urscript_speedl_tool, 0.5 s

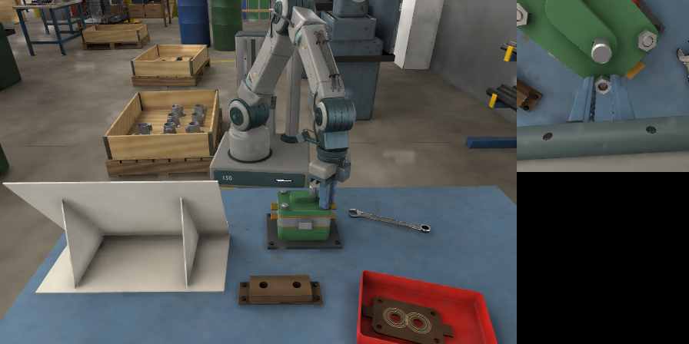R 162 512 727, 0 100 0, 67 0 74, 16. Base. Camera 635, -1 51 86, 100 1 0

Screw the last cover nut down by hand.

speedl(in_tool([0.000, 0.000, 0.000, 0.00, 0.00, -0.02]), a=5)
rq_move(183)
set_base([0.000, 0.000, 0.000])
